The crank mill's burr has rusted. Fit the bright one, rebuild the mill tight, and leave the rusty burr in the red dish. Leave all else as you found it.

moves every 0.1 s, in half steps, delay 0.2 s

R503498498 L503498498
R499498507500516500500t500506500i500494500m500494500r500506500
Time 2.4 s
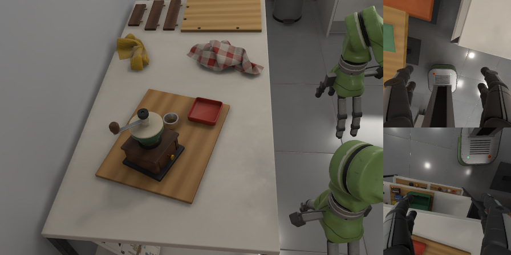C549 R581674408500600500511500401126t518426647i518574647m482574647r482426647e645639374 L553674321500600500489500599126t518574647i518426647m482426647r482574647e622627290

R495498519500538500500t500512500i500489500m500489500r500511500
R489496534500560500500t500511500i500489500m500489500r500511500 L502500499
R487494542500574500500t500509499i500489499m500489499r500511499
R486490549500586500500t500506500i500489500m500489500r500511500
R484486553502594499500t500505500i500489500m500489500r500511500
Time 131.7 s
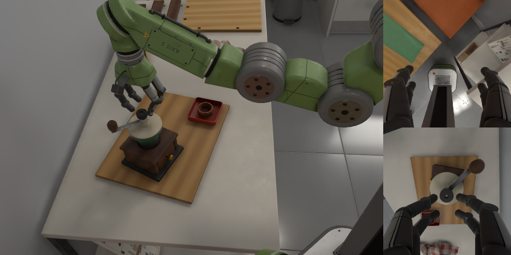C549 R456655408500600500406500534035t518475646i518525646m482524646r482476646e527619389 L516674282500600500441500581126t518574647i518426647m482426647r482574647e592627290

R526478586t500486500i500514500m500515500r500485500
R527490588t500485500i500515500m500515500r500484500
R522492571
R516494548
R513494532
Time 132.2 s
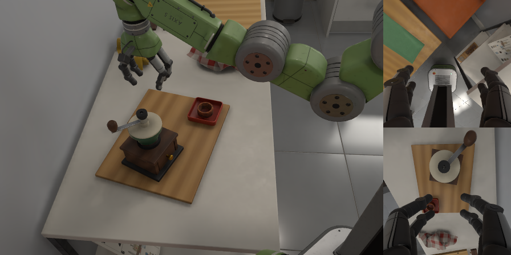C549 R460647424500600500406500534059t518462647i518537646m482537646r482463646e528611397 L516674282500600500441500580126t518574647i518426647m482426647r482574647e592627290

R509496516
Re506482499
Re505482497 Le497502499
hold
hold
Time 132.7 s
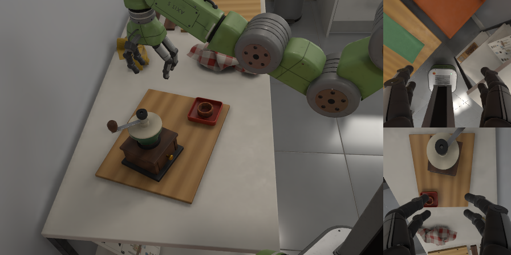C549 R463647432500600500406500534069t518457647i518542646m482542646r482457646e528610400 L516674282500600500441500580126t518574647i518426647m482426647r482574647e592627290

hold
hold
hold
hold
hold
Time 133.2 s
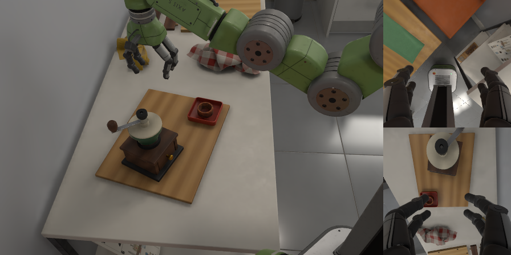C549 R462647432500600500406500534069t518457647i518542646m482542646r482457646e529608400 L516674282500600500441500581126t518574647i518426647m482426647r482574647e592627290

hold
hold
hold
hold
hold
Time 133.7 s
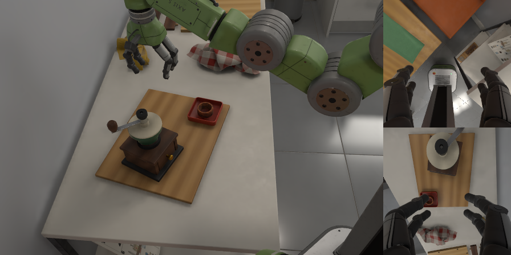C549 R462647431500600500406500534069t518457647i518542646m482542646r482457646e529608400 L516674282500600500441500581126t518574647i518426647m482426647r482574647e592627290

done
